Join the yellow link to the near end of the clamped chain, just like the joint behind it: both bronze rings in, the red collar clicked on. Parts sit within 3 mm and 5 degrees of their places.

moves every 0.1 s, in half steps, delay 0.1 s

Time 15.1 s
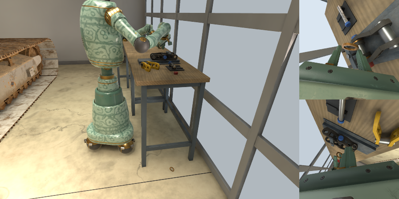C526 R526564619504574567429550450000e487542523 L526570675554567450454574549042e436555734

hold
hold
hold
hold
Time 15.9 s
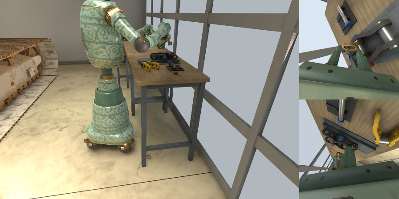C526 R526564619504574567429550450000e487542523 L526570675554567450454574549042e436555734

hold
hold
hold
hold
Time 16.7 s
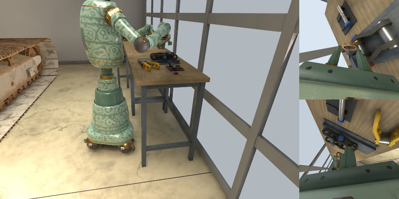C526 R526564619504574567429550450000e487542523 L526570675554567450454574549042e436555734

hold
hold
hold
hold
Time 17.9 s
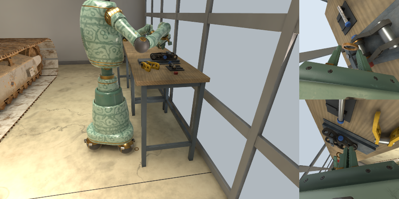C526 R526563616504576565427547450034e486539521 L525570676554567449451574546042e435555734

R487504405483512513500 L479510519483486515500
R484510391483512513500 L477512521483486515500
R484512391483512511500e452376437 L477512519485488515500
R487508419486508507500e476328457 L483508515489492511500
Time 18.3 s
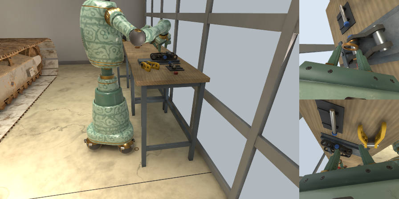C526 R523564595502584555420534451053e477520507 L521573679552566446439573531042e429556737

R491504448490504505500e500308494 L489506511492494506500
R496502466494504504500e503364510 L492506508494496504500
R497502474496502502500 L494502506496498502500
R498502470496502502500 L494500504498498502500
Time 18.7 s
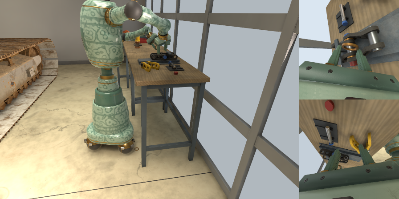C526 R522565586501587549417528452053e476494506 L519574681551566445435572525042e427557738

R496504464496502502500 L492502504496496504500
R491506454494504504500 L488506509494494506500
R490508436490506505500 L487510513492494508500
R489512410486510505500 L481514517489492511500
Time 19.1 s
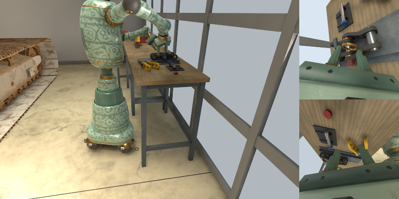C526 R521566576500589546415524454053e472484507 L517575683550566444431570520042e425557740

R486516389484512507500 L477516519485488513500
R483518379482512509500 L475518521485486515500
R483518377480512509500 L475520521485488515500
R485520377480514507500 L475524521485488517500
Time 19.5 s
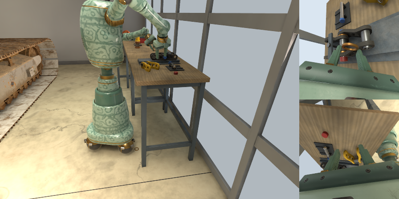C526 R518569556500593537411517458053e466477507 L513578687549565442425565509042e420557742

R485522377478514507500 L475528517483486517500
R485524383478514507500 L477532513483486517500
R486526395478516507500 L480536507483486517500
R490524424480514507500 L488540499487488517500
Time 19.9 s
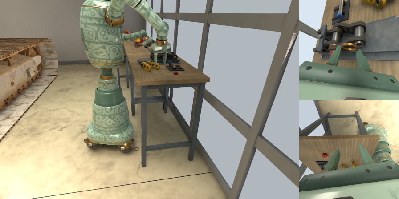C526 R515573530498597524406507466053e463472508 L508584690547563439417556493042e413558743

R493522454484510505500 L495542490491492513500
R497514480 L499528490494496506500
hold
hold
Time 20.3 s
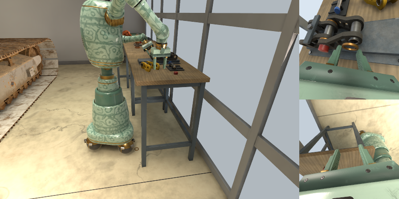C526 R514578519497599514404500473053e465472509 L506592689546563437413547484042e412561741

L498498500
hold
R500500500
hold
hold
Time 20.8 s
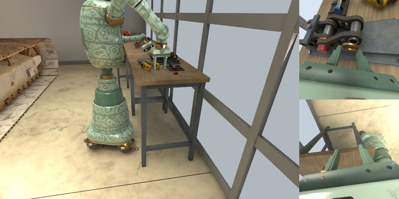C526 R514578519497599514404500473053e465472509 L506592689546563437413547484042e412561741

R500500500
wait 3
R514500503 L498504494
R530500506 L497508486
R540500508 L499508484502500500500
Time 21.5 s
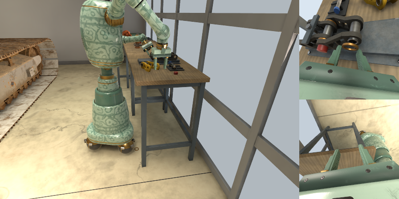C526 R516578519497599514404500473053e465473509 L506593688546563437413547484042e412561741

R542500508 L499506484
R542498508 L499504486
R542498508e518530495 L499502488
R540498508 L501500488
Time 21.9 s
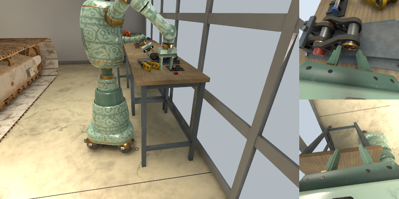C526 R526578521496599514404500473053e471479508 L506594685546563437413547484042e412562739

R534500504 L501498488
R520500503 L502498492
hold
hold
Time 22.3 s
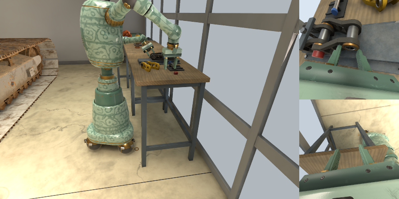C526 R531578522496599514404500473053e474483508 L506594683546563437413547485042e413563739

hold
R500500498500502500482 L500498498500500500510
L500498498500500498509
R498498500500500500500
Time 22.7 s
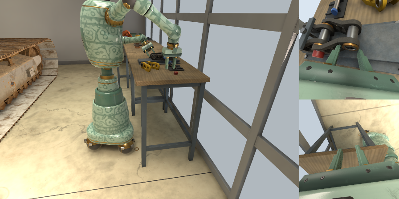C526 R531578522497599513404500473035e473483508 L506594683546563438413548485052e413563739

hold
hold
Re491516490
Re485532483
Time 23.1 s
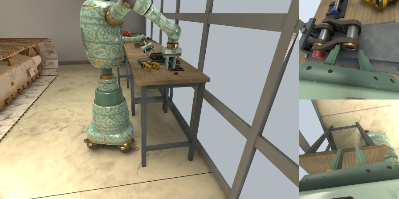C526 R531578522496599513404500473035e473483507 L506594683546563438414548484051e413563738

Re479540479
R500500500e483538483
Re487534487
R500500500e491530490
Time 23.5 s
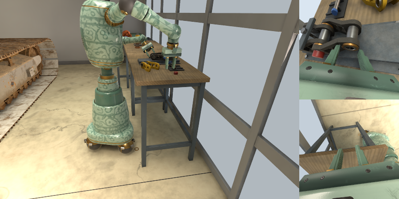C526 R531578522497599514404500473035e470490504 L506594683546563438414548484051e413563739

Re489530491
R500500500e492528492
Re494524494
R500500500e492522494
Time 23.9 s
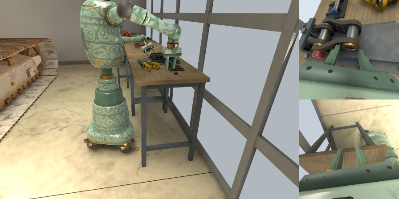C526 R531578522497599514404500473035e467496502 L506594683546563438414548484051e413563739

Re496520496
R500498500e496520496
Re496520496
hold
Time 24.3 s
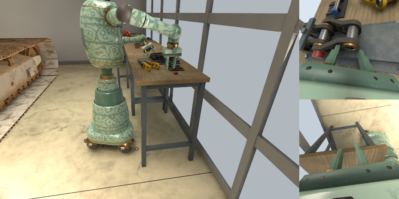C526 R531578522496599514404500473035e466500501 L506594683546563438414548484051e413563739

R500500500498498500500e498516498
Re496520498 Le500506494
R502498500
Re496516498 Le498500496
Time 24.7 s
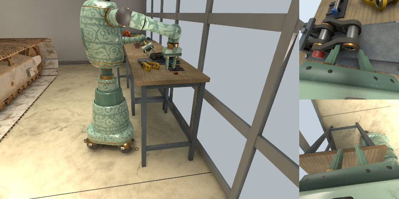C526 R531578522496599513404500473035e465504501 L506594683546563438414548484051e412564738

hold
R502496502e496516498 L496494502498498502500e500500500
R500496508498502498500 L489482513494494506500e489490515
R503494526494502498500 L481468519491486513500
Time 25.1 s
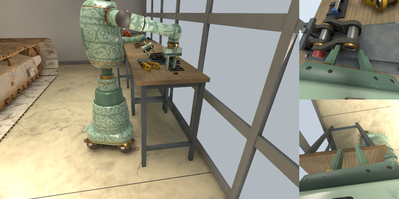C526 R531578522496599513404500473035e465507500 L506593684546563437413547483051e412564738

R507496550490502499500 L481458513485478521500
R514498573490502499500 L482456499481472527500
R517502585490502499500 L487454487480468529500
R515504593492502498500 L489450479478466529500
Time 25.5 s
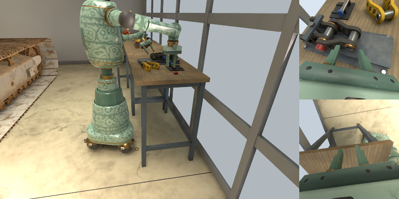C526 R534577537498600506403499475035e472507503 L502583685547563439412527460051e410559744

R516504599492502498500 L490450472477468527500
R516504601492502496500 L492450470477468527500
R518504601492502496500 L494450468477468527500
R518506601492504498500 L494452466477470527500
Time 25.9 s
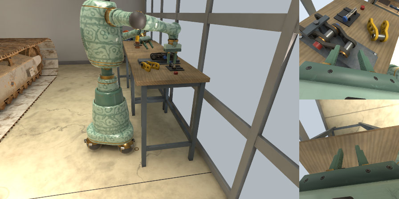C526 R537579558500600499403499476035e486508511 L500572679549563440422502437051e413556745

R518506603492502498500 L494450464477470527500e530498492
R518508603492502498500 L494450464479470527500
R518508601492502496500e570502578 L494452462479470525500
R516508601492502496500 L494452462477470525500
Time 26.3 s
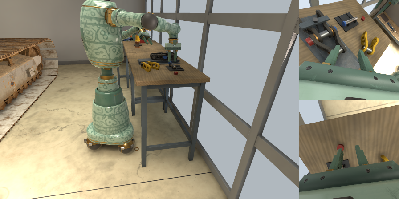C526 R541581580500600492402499478035e502510526 L499562671550564442440477423051e420555744

R516506601492502496500 L496452462477468525500
R516510599492502498500e553500593 L496452462477468527500
R517510597492502498500 L496454462475468527500
R517510593492502496500 L496456462475468525500
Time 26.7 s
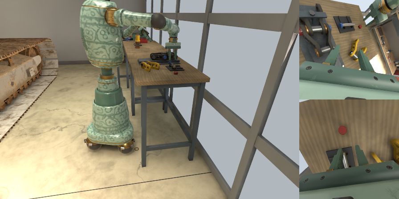C526 R545583598502599487402499480035e511510541 L499553664552564443462457418051e427553742

R513510591492502496500 L496456464475468525500
R513512585492502496500 L496458466475468527500
R512516573492502496500 L496464470475466527500e541486480
R509518560494502496500 L497472476477468523500e533490482
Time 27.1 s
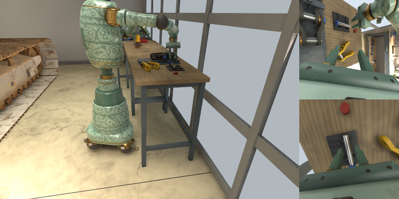C526 R549586619503598479402499481035e518512567 L498544656553564444496436423051e439548738

R506520538494502498500 L497480482481474519500e521492489
R503518520496500498500 L499488490485482513500
L500494496492492506500
hold
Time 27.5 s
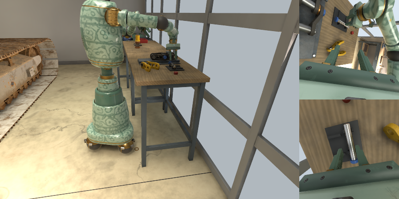C526 R549590624504597476402500482035e518514575 L498541654554564445513429431051e442547736

hold
R500500500
R498506498
R494520494
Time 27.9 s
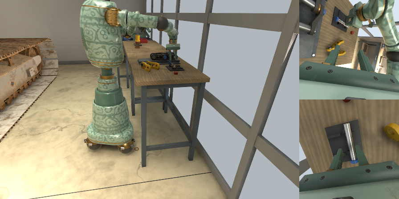C526 R549590624504597476402500482035e518514575 L498541654554564445513429431051e442547736

R491534490500502500500
R496540494
R498540498
R498536502
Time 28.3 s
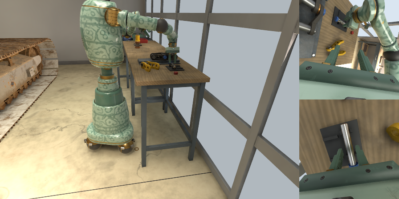C526 R548598623504597476402500483035e518519575 L498541653554564445513429431051e442547736

R498530500
hold
R500504498
hold
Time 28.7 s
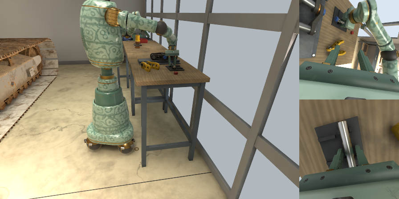C526 R548602623504597476402500483035e517522576 L498541654554564445513429431051e442547736

hold
hold
hold
R498496500
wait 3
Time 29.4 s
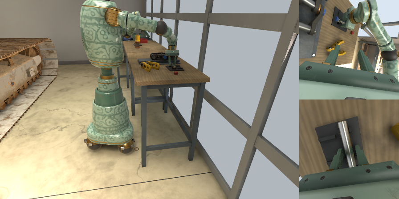C526 R548602623504597476402500483035e517522576 L498541654554564445513429431051e442547736

R500500500500500500465
hold
hold
hold
R498490498502498500500
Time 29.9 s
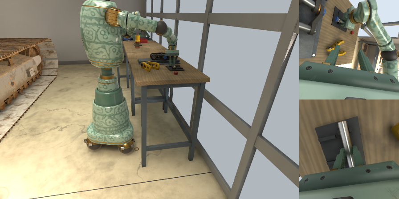C526 R548602623504597476401500483021e517522576 L498541654554564445513429431051e442547736

R498468498502494500500
R496448494502484502500
R487446483504466504500
R480458467506448506500
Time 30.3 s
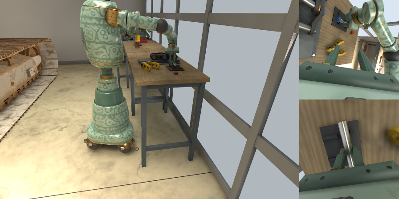C526 R547594622506598479405499470021e518516570 L498541654554564445513429431051e442547736

R473472453506440508500
R467484446506436506500
R463490440506436504500
R460492436504436504500
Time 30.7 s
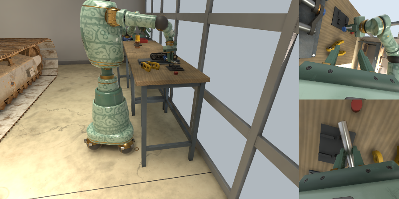C526 R541590611510599488429499430021e515512552 L498541654554564445513429431051e442547736

R458496432504434502500
R458500430504434500500
R458502428502436498500
R458506430502436498500
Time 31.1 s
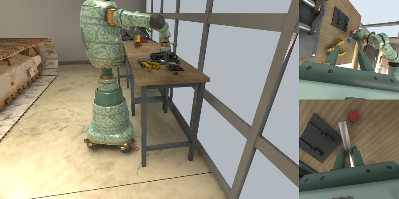C526 R533590598513599496464501407021e509510538 L498541653554564445513429431051e442547736

R458510432502434496500e442492423
R458514434502434494500
R462516438500436492500
R465522444500438492500
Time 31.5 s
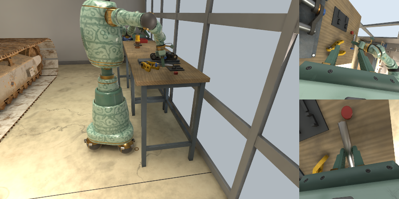C526 R523594582517598506518503402021e493509517 L498541653554564445513429431051e442547736

R471528454499440490500
R478534463499446490500
R485540479500460492500
R493536490500476496500
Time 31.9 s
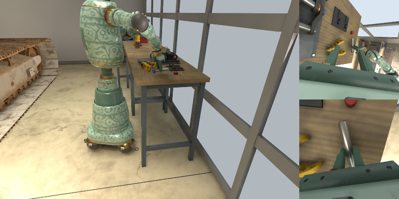C526 R519602574520597514554501416021e484511510 L498541653554564445513429431051e442547736

R498518496500488498500
hold
hold
hold
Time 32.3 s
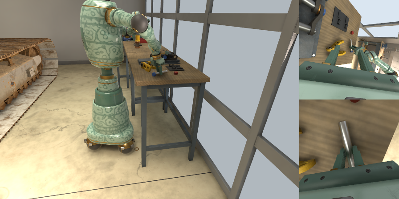C526 R518604574520597515558500419021e484511510 L498541653554564445513429431051e442547736

hold
R500500502
R500502502
R498502500
